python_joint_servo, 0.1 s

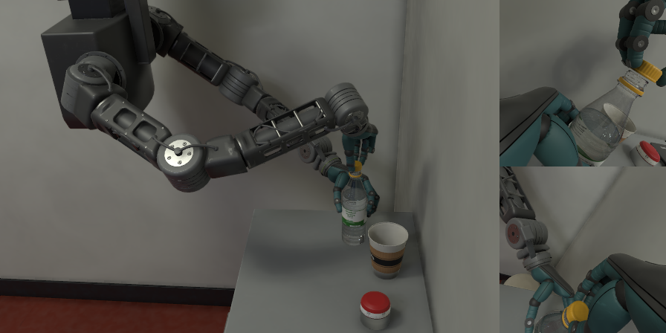R joints 66 34 -48 68 86 -80 -45, 657 -210 229, -1 -1 -100, 38 92 -1, 24, tips 16 25 124, 24 65 125, 7 65 125, -10 43 56. L joints 54 -1 -73 48 63 -8 62, 656 -209 98, 1 -91 -42, -100 0 -1, 55, tips 15 -12 125, 21 -81 126, 4 -82 125, -12 -81 122. Torso joints 428. Camera 625 -1385 914, -16 85 -50, 99 14 -8
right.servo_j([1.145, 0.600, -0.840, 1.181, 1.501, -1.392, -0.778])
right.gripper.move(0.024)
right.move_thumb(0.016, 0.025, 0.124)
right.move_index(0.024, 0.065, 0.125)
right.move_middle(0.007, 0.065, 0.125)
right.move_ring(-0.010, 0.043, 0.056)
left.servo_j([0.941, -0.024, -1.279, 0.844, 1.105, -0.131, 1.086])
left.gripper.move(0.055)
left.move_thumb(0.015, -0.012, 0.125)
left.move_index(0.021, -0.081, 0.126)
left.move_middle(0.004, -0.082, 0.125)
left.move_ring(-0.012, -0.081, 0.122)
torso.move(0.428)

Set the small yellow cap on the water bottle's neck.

right.servo_j([1.133, 0.601, -0.840, 1.182, 1.498, -1.381, -0.784])
right.gripper.move(0.010)
right.move_thumb(0.017, 0.039, 0.121)
right.move_index(0.023, 0.058, 0.123)
right.move_middle(0.006, 0.058, 0.123)
left.servo_j([0.941, -0.024, -1.280, 0.843, 1.106, -0.131, 1.086])
left.gripper.move(0.040)
left.move_thumb(0.015, -0.024, 0.124)
left.move_index(0.020, -0.075, 0.125)
left.move_middle(0.004, -0.079, 0.125)
left.move_ring(-0.012, -0.080, 0.122)
